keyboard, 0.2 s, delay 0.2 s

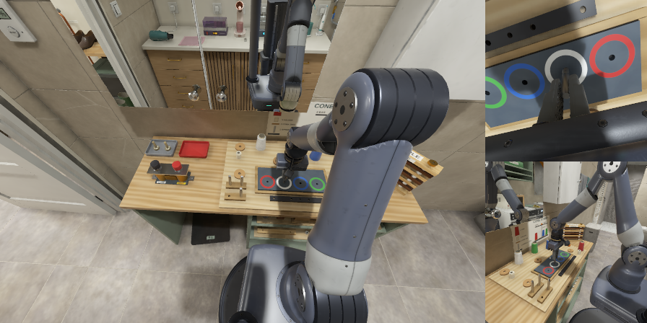R 182 637 404, 0 100 0, -100 0 6, 11. Base. Camera 719, 0 80 60, 100 0 0

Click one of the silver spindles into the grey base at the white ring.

> r13 w1 z11
